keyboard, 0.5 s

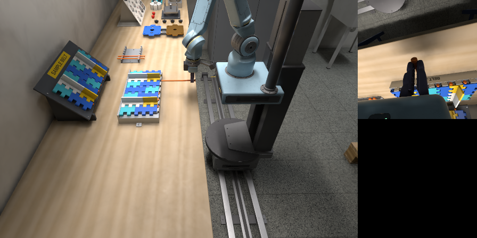R 60 648 976, 0 100 0, 1 0 -100, 6. Base. Camera 738, -1 68 73, 100 1 0

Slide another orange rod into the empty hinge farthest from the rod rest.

> d2 f16 s3 x6
